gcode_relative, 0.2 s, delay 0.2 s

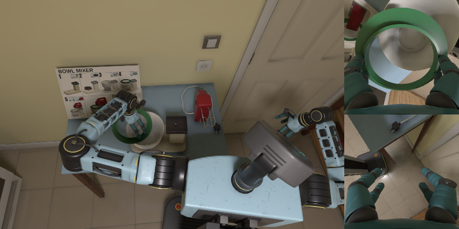R 437 -282 209, 14 40 -91, 94 -34 -1, 79, tips 18 -48 131, 19 48 131, -19 48 131, -19 -48 131. L 367 421 189, 0 0 -100, -65 -76 0, 112, tips 19 78 123, 19 -80 122, -19 -79 123, -19 78 123. Base. Camera -142 207 1244, 49 2 -87, 12 -99 4

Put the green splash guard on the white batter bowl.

T1 G91 G1 X0.0 Y0.0 Z0.0 A0.0 B0.0 C0.0 S79.6
T2 G91 G1 X2.4 Y-16.6 Z-3.3 A-0.2 B-0.3 C-0.9 S111.3
